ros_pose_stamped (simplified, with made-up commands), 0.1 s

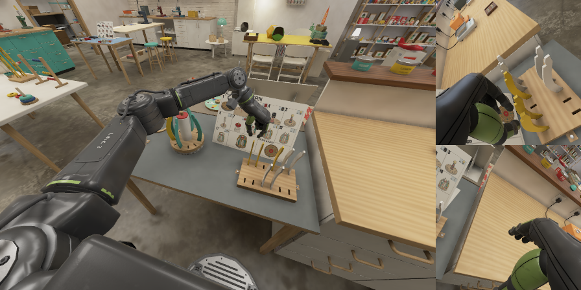R 351 -342 1196, 1 0 -100, 97 -25 1, 96, tips 15 -12 123, 21 106 124, 4 106 125, -13 107 122, -28 104 102. L 555 9 1026, 1 0 -100, 1 100 0, 7, tips 15 -31 124, 16 -62 126, 7 -43 74, -10 -40 66, -22 -39 60. Base. Head 17 46. Camera 100 22 1410, 67 21 -72, 30 -96 0
right_pose: {position: {x: 0.3506, y: -0.3422, z: 1.1962}, orientation: {x: 0.792, y: 0.611, z: 0.002, w: 0.003}}
right_gripper: {position: 0.0960}
right_thumb: {thumb_x: 0.0150, thumb_y: -0.0120, thumb_z: 0.1231}
right_index: {index_x: 0.0211, index_y: 0.1057, index_z: 0.1242}
right_middle: {middle_x: 0.0040, middle_y: 0.1063, middle_z: 0.1253}
right_ring: {ring_x: -0.0125, ring_y: 0.1067, ring_z: 0.1216}
right_little: {little_x: -0.0281, little_y: 0.1044, little_z: 0.1022}
left_pose: {position: {x: 0.5553, y: 0.0086, z: 1.0264}, orientation: {x: 0.003, y: 1.000, z: 0.002, w: 0.007}}
left_gripper: {position: 0.0068}
left_thumb: {thumb_x: 0.0152, thumb_y: -0.0309, thumb_z: 0.1241}
left_index: {index_x: 0.0156, index_y: -0.0620, index_z: 0.1257}
left_middle: {middle_x: 0.0066, middle_y: -0.0434, middle_z: 0.0741}
left_ring: {ring_x: -0.0099, ring_y: -0.0400, ring_z: 0.0659}
left_little: {little_x: -0.0217, little_y: -0.0391, little_z: 0.0598}
base: {forward: 0.0000, left: 0.0000, turn_left: 0.000}
head: {pan: 0.300, tilt: 0.799}

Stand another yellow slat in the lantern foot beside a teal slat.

right_pose: {position: {x: 0.3506, y: -0.3419, z: 1.1963}, orientation: {x: 0.792, y: 0.611, z: 0.002, w: 0.003}}
left_pose: {position: {x: 0.5574, y: 0.0078, z: 1.0100}, orientation: {x: 0.002, y: 1.000, z: 0.001, w: 0.007}}
left_gripper: {position: 0.0063}
left_thumb: {thumb_x: 0.0153, thumb_y: -0.0309, thumb_z: 0.1241}
left_index: {index_x: 0.0154, index_y: -0.0620, index_z: 0.1258}
left_middle: {middle_x: 0.0066, middle_y: -0.0435, middle_z: 0.0742}
left_ring: {ring_x: -0.0099, ring_y: -0.0401, ring_z: 0.0658}
left_little: {little_x: -0.0215, little_y: -0.0391, little_z: 0.0598}
base: {forward: 0.0001, left: 0.0000, turn_left: 0.000}
head: {pan: 0.298, tilt: 0.799}
